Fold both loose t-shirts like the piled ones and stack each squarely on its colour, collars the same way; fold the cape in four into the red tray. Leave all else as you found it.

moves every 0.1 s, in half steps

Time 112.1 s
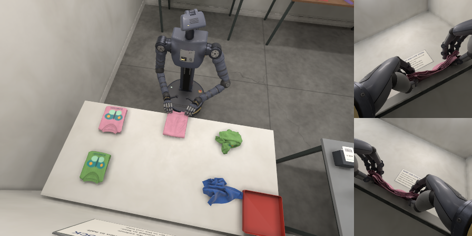C566 R490817407518521404504402479016t516533623i521564625m504565625r487561622l472563609e457827533 L523817401452521415511598518007t516461622i521440624m504437624r487440622l473438609e617812483

R500498497r500499500 L500498497t500496499i500502500
R500498497 Lt499501500i500500501m500500501l500501500
Rt500504499i500498499m500499499 Lt499502501r500501500l500502500
R498498496t500506499m500498500r500499500l500499500
Rt500507498i500497499 L499500499i500501499r500501500
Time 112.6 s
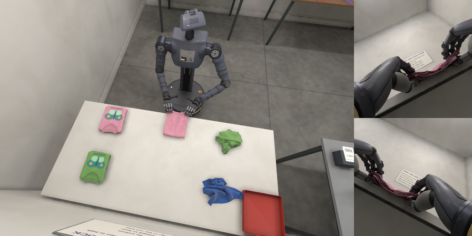C566 R490817407518522404504402479014t516534624i521562624m504564624r487560622l472562609e457827534 L523817401452521415511598518009t515462623i521440625m504437625r487442622l472440609e617812483

Rt500508498m500498500 Lt500499500i500502499m500502499r500502500l500501500
Rt500507498i500497500 Lt500498500l500501500
Rt499501500i500499500r500499500
Rt499498501i500501500l500499500
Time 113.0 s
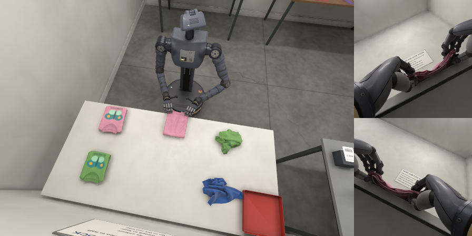C566 R489817406518521404504402479007t516539622i521560624m504563625r487559622l472561609e457827533 L522817401452521415511598518007t516462624i521441625m504438624r487444622l472441609e617812483

hold
Ri500500501r500499500 Lm500501500l500501500
Ri500499500
Ri500499500
R500496500t500501500i500499500m500499500r500499500l500499500 L501496499i500502500
R500488497504500498500 L500488497506498500500
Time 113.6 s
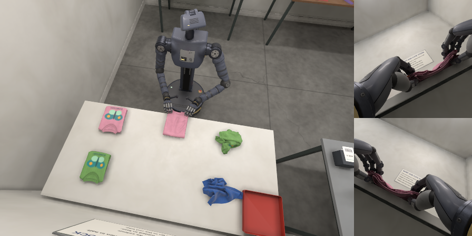C566 R489817406518521404504402479009t516537623i521561625m504562625r487558622l472560609e457827533 L523817401452521415511598518007t515462624i521441625m504439625r487444622l472442609e617812483

R500478497510500498500 L500478497510498498500t500498499r500501500
R500472497511500500500i500499500 L500472497510500498500
R498468496513500498500m500499500r500499500l501499500 L500468494513500498500m500501500
R498466490514500497500t500501500 L500466492516500498500
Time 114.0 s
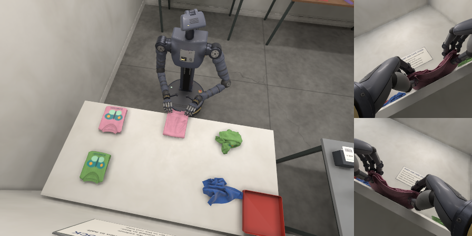C566 R489811406518529406503404471008t516538623i521560625m504562625r487557622l472559609e459827534 L522812400453529417511596527006t516462623i521441625m504439625r487444622l472442609e618812484

R498462490517500497500 L500462492517500497500
R498458490520500497500i500499499 L498458490520500497500
R498456490520500497500t500502499r500499500l500499500 L498456490520500497500
R497456489520500497500m500499500 L498456487520500497500
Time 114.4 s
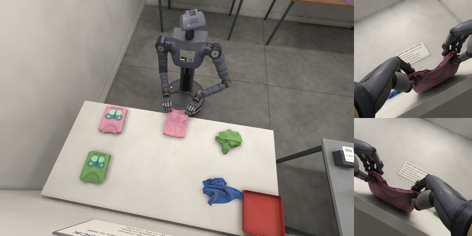C566 R489803404519541411500409458007t516538623i521560624m504561625r487557622l473559609e467828532 L522803398453541422514591540006t515462623i521441625m504439625r487445622l472442609e619811483

R498458487520500497500i500499500 L498458487520500497500
R498458484521500498500e536496459 L497460486521500498500
R497458483523500496500e518494449 L498460482523500496500
R494460480523500496500t500502500i500498500e507492440 L497460480524500495500
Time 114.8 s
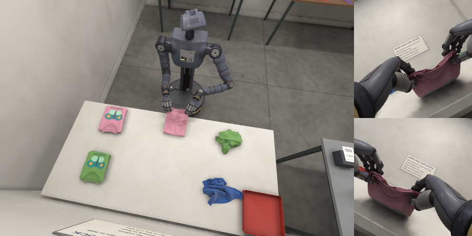C566 R489795401520554418498417445007t516538623i521560625m504560625r487556622l473558609e475827523 L522795395454554429515583553006t515462623i521441625m504439625r487445622l472442609e621804473

R495462479523500496500i500499500e497490434 L495462479524500495500t500497499
R496462477523500496500e485484428 L495462476523500496500t500498500
R496460475524500495500i500499500e475480424 L496460475523500496500
R496460475524500495500t500503499i500498500m500499500e468474420 L496460475524500495500t500497499i500502499
